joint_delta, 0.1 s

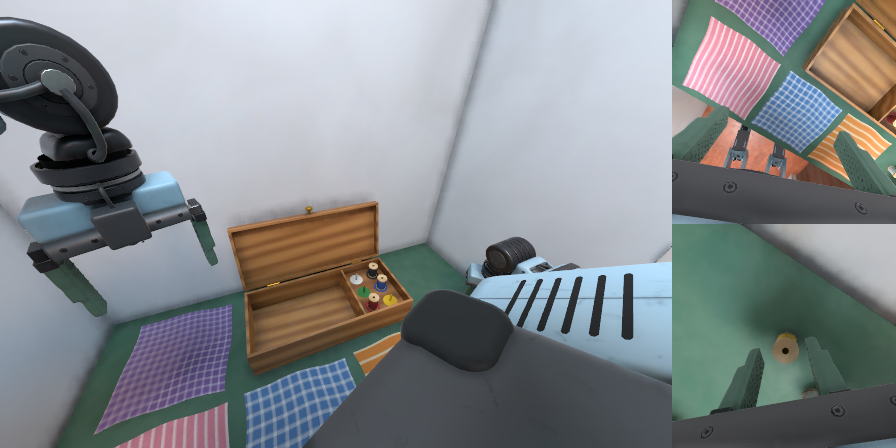R joints -26 40 56 109 48 -91 43, 174 -674 70, 9 -22 -97, -92 -39 1, 44. L joints 137 6 -94 82 -60 93 -105, 431 -29 406, 0 0 -100, 0 -100 0, 110. Torso joints 476. Base. Head -42 33. Camera 132 -60 616, 62 -56 -55, -67 -74 0

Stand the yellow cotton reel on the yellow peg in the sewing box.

R507494478484487522497500
